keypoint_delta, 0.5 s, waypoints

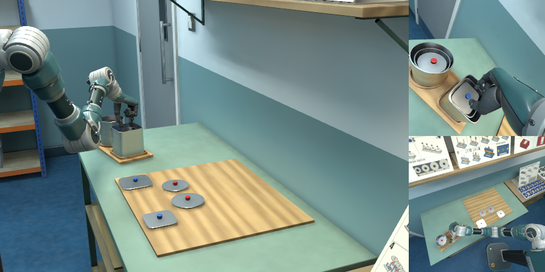R -317 549 1839, 0 100 1, 68 -1 73, 15, tips 15 25 124, 16 68 125, 6 43 73, -10 40 62, -21 39 57. Base. Camera 1510, -1 32 95, 100 2 0

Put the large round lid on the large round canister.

R520491470500499497500499497t500501500i500500500m500500500r500500503l500500502 B500500500
